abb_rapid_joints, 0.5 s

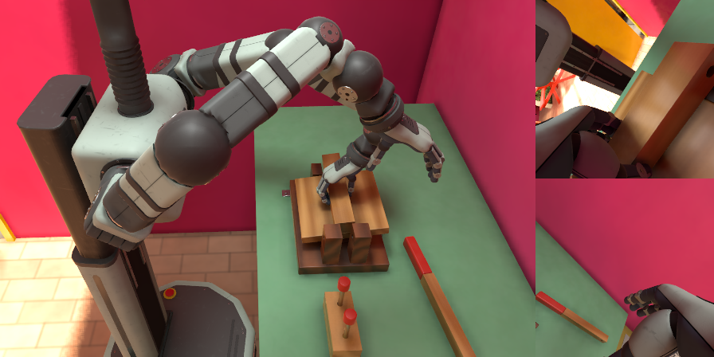R joints 146 21 66 80 76 -20 -32, 545 -139 382, 0 0 -100, 100 0 0, 81, tips 13 -10 103, 18 89 104, 3 89 105, -11 90 102. L joints 120 -13 -3 65 -69 -69 -108, 479 56 111, 16 -10 -98, 99 8 15, 39, tips 14 -15 105, 18 -67 105, 4 -67 105, -10 -67 102. Torso joints 730. Base. Camera 365 -706 892, -5 72 -70, 100 7 -1
T_ROB_R: MoveAbsJ [146.2,21.3,65.6,80.5,75.9,-20.3,-32.1], vmax, fine, tool0;
T_ROB_R: g_MoveTo 80.6;
T_ROB_R: Set_thumb [12.5,-10.3,103.3];
T_ROB_R: Set_index [17.8,89.0,104.3];
T_ROB_R: Set_middle [3.3,89.5,105.3];
T_ROB_R: Set_ring [-10.6,89.9,102.2];
T_ROB_L: MoveAbsJ [120.3,-12.5,-3.4,65.4,-68.7,-68.8,-108.4], vmax, fine, tool0;
T_ROB_L: g_MoveTo 38.9;
T_ROB_L: Set_thumb [13.8,-15.3,104.7];
T_ROB_L: Set_index [18.0,-66.7,105.3];
T_ROB_L: Set_middle [3.7,-66.9,105.4];
T_ROB_L: Set_ring [-10.5,-66.8,102.1];
Set_torso [729.8];
Set_base [0.0,0.0,0.0];

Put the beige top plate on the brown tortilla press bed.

T_ROB_R: MoveAbsJ [146.2,21.4,65.6,80.6,75.9,-20.3,-32.0], vmax, fine, tool0;
T_ROB_L: MoveAbsJ [119.7,-10.6,0.2,66.0,-65.0,-71.8,-110.1], vmax, fine, tool0;
T_ROB_L: g_MoveTo 24.0;
T_ROB_L: Set_thumb [15.6,-50.4,91.6];
T_ROB_L: Set_index [16.9,-47.0,101.1];
T_ROB_L: Set_middle [3.5,-55.5,103.1];
T_ROB_L: Set_ring [-9.9,-60.9,101.4];
Set_base [0.0,-0.2,0.0];
